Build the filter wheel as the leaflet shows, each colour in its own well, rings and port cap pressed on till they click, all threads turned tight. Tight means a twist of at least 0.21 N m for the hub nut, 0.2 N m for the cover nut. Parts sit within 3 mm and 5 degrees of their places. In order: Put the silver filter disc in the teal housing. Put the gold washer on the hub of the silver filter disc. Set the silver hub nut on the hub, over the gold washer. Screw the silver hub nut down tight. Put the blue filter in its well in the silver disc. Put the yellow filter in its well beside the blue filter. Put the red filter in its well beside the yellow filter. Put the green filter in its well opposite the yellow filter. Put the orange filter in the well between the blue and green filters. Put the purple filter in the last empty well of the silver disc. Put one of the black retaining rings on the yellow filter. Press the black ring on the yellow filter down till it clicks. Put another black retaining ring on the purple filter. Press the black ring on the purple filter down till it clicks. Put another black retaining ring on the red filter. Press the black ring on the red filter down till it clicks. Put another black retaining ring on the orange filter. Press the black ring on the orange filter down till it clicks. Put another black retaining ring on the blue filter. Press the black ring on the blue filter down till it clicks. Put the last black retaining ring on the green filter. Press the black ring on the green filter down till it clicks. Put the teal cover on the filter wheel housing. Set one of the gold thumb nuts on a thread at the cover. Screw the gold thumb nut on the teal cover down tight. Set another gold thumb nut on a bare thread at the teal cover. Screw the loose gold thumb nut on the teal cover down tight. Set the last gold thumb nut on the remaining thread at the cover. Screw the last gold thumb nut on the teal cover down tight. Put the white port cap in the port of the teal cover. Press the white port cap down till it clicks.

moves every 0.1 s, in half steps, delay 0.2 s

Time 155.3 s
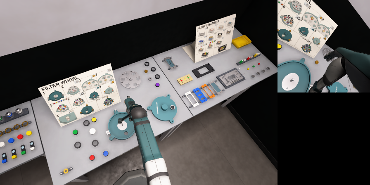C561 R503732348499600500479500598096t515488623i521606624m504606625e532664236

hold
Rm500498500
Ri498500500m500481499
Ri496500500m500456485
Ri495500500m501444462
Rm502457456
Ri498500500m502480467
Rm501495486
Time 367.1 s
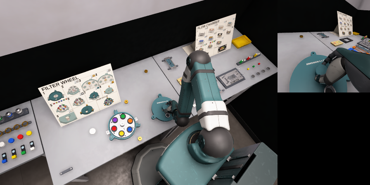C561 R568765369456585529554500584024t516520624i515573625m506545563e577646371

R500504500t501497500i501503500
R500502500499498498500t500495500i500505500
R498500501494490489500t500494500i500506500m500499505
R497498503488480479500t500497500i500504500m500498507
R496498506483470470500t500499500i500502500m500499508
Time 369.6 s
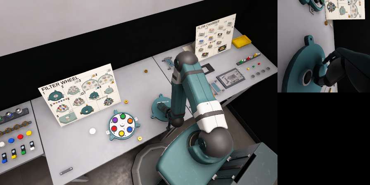C561 R566766369538581545423500564032t516514624i515579626m506544574e562642369

R504498501492510507500
R504498499491512510500
R504498499492510507500t500505500i500495500
R502500499495506504500
Ri500495500
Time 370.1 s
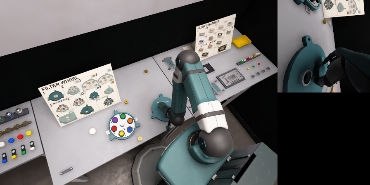C561 R567766368536585537429500570031t516515624i515579626m506544574e564639369

Rt500504500i500494500
Rt500504500i500494500
Rt499500500i500499500
Rt500505499i501494499m500500499
Rt500511498i501488497m500500497
R502498499498502501500t501516497i502483496
R501494502494508506500m500500497
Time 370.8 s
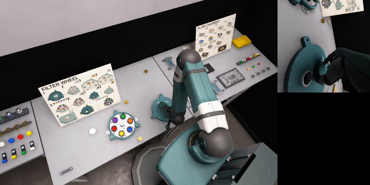C561 R567766368536586536429500571023t516520624i516573626m506544573e564639369

R501490504488518515500t501516496i502484496m500500497
R504490505482530521500m500500497
R504494505480538526500m500500497
R505496507481544530500t501516497m500500497
R505496507484548531500
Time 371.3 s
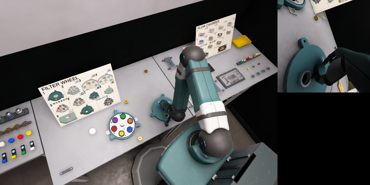C561 R568765369528594518446500584023t516520624i516572625m507544568e567631368

R506496504488548532500m500500497
R505498502491544529500
R504498501494536524500
R504500501497526516500t501513498i501488498m500500499
R502502499499512509500t500504499i500496499
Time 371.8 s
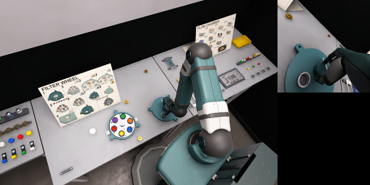C561 R568765369502600500487500599023t515520624i516571625m507544565e571628368

R500504500t500499500i500501500m500500501
R500504500500500500500t500497500i500503500
Rt500495500i500505500
Rt500495500i500506500m500500504
Rt500497500m500500506
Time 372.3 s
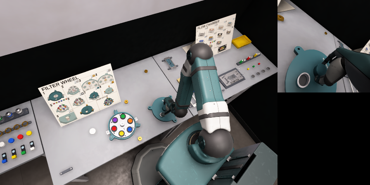C561 R568766369500600500490500600027t515517624i516575625m507544565e572629369

Rm500500506
Rm500500505
Rt500506500i499495500m500500504
R502500499
R504500499500502500500
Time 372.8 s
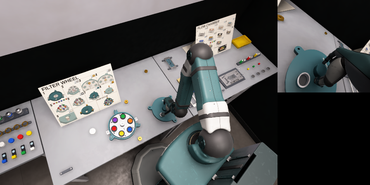C561 R568766369500600500490500600031t515515624i515579625m507543573e572629369

Rt500504500i500495500
Rt500499500i500495500
Rt500502500i500497500
Rt501510498i502490498m500500498
Rt501518496i502484496m500500497
Rt501520495i502481495m500500497
R500498500t501521495i502480495m500500497
R500492500m500500497
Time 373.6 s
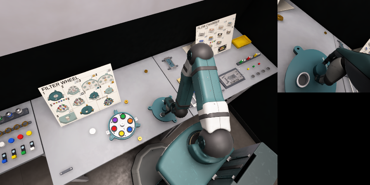C561 R569766369500600500491500600022t515520624i515572625m507543572e572629369

R500486500t502520496m500500497
R500482500m500500497
R499480498
R500484500m500500497
hold
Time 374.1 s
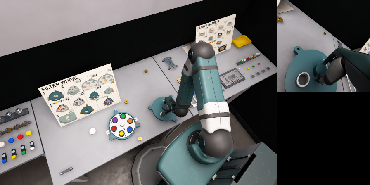C561 R568762369500600500491500600022t515521624i515572625m507544567e572626368

Rm500500497
hold
R497496499
R495484498500498500500t501520495m500501498
R490470497500496500500
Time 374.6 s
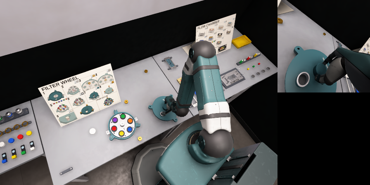C561 R568761369500600500491500600022t515521624i515572625m507544564e572625367

R477462489500492500500
R457458482500484500500
R435462473500476500500
R419468465500470500500
R412474462500468500500
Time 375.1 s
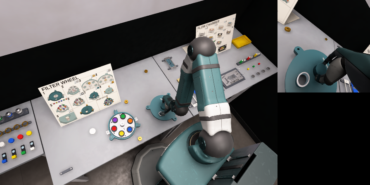C561 R557751364500600500476500597022t515521624i515572625m507545563e564615362

R407482461501466502500
R407488459501466502500
R405490460498466501500
R404494458498466501500
R401496457500466500500
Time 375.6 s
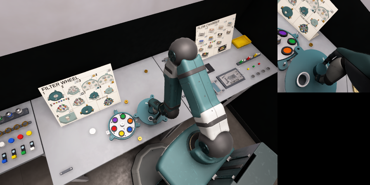C561 R533747354501600500446500584022t515521624i515572625m507545563e542609351

R401500457501466502500
R401502457501468502500
R405504456498470501500
R408504459498474501500
R419506465499478503500
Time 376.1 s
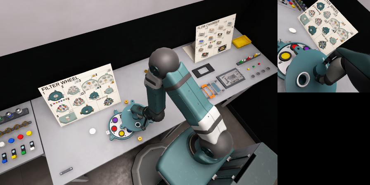C561 R508748343501600500424500565022t515521624i515572625m507545563e525608336

R434508471501482502500
R454508478500488500500
R471506485500492500500
R484502491
hold
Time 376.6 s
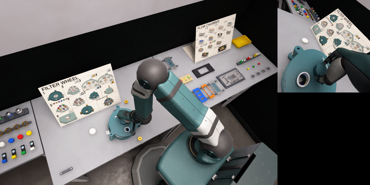C561 R495750338500600500416500555022t515521624i515572625m507545563e517610328

R497498499
R497498499500500500500
hold
R500498500
hold
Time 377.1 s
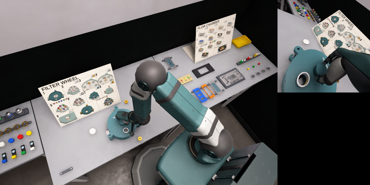C561 R494751337500600500416500554022t515521624i515572625m507545563e516610327

R502502499502498499500
R500506500503494497500
R500508500503492497500
R499506498503494497500
R500508500501496497500
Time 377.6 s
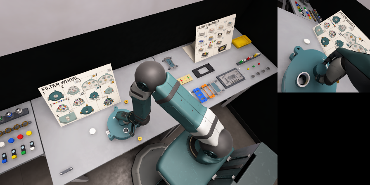C561 R494752337502600502414501550022t515521624i515572625m507545563e516611327

R500508500
R502508499
R500510500
R500512500
R500512500
